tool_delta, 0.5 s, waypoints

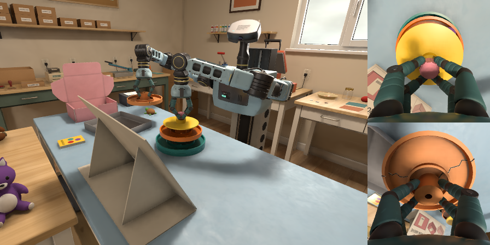R -204 269 1091, 2 98 -19, 99 0 12, 31, tips 18 -23 131, 19 25 131, -19 23 131, -19 -26 131. L -7 296 845, 0 100 0, 100 0 7, 15, tips 19 17 130, 19 -14 131, -19 -7 130, -19 11 130. Base. Camera 438, 1 37 93, 100 -2 0

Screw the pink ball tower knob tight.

R500501499500500500485t500513496i501476491m501477491r501525490 L503501500500500515485t499493497i500516493m500510495r500493497 B500500500
